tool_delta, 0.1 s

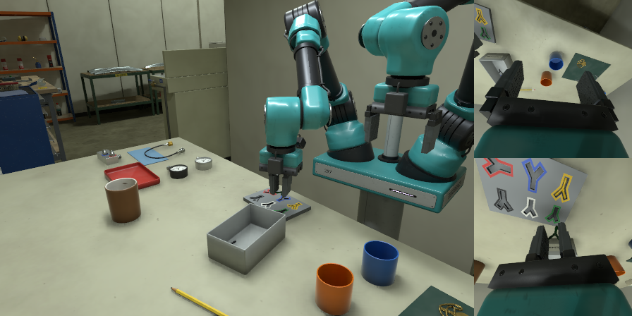R 98 358 736, 0 100 -1, 89 0 -45, 20. L 302 190 590, 0 100 0, 69 0 -72, 94. Camera 435, -1 35 94, 100 3 0

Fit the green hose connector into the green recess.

R503500500500500510498 L500500500
